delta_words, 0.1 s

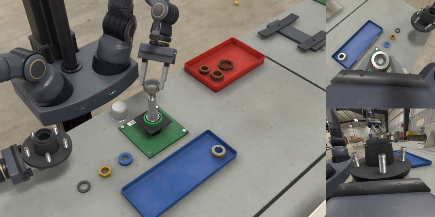R -357 882 707, 86 1 51, 51 1 -86, 77. L -42 771 888, -19 77 -61, -95 0 30, 54. Base. Camera 994, -1 70 71, 100 1 0

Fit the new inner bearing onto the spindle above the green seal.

R up 5 away 1 tipright 1 close 10 L down 8 tipaway 0 close 10 B500500500
